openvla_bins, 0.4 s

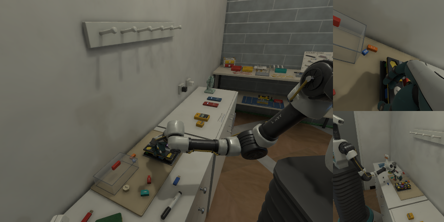R -37 222 868, 1 89 45, -63 -34 70, 33, tips 15 22 124, 24 71 126, 7 71 125, -10 40 66, -22 39 59. Base. Camera 1487, -3 -89 -45

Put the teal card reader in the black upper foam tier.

106 167 77 129 178 152 89 128 128 128 128 128 128 128 128 128 128 128 128 128 128 128 128 128 128
